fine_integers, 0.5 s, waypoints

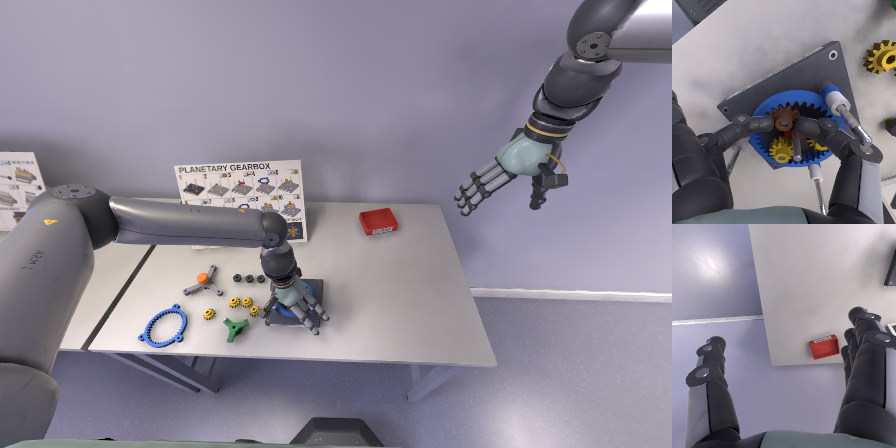R 529 -326 396, 0 0 -100, 0 100 0, 126, tips 0 -75 145, 23 74 147, 0 74 147, -23 74 147. L 453 134 52, -2 -2 -100, 54 84 -2, 20, tips 0 20 129, 23 -103 129, 0 -18 131, -23 -103 129. Base. Camera 136 1 742, 68 2 -73, 2 -100 0
52857,-32628,39606,-13,-31394,7,12610,0,-7532,14508,2303,7366,14673,0,7366,14673,-2303,7365,14673,45297,13394,5219,-8830,-30025,344,2023,0,2018,12899,2303,-10294,12876,0,-1774,13057,-2303,-10305,12871,0,0,0

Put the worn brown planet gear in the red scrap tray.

52826,-32652,39613,-15,-31399,16,12610,0,-7528,14510,2303,7361,14675,0,7360,14675,-2303,7361,14675,45283,13387,4937,-8835,-30050,355,2018,0,1944,12885,2303,-10223,12856,0,-1802,13071,-2303,-10327,12910,-10,6,0
